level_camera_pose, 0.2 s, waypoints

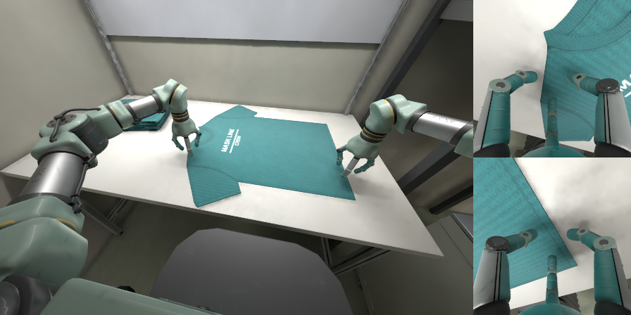R 422 454 401, 0 100 0, 33 0 -94, 55, tips 0 -35 147, 31 18 146, -31 18 146. L -206 454 522, 0 100 0, 65 0 76, 55, tips 0 36 146, 30 -18 147, -31 -17 147. Base. Camera 492, 0 70 72, 100 0 0
R605613350500600500533500406055t500500500i500500500m500500500 L448613380500600500565500576055t500500500i500500500m500500500 B500500500

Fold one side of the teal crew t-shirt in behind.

R605615350500600500533500406055 L449615380500600500565500576055
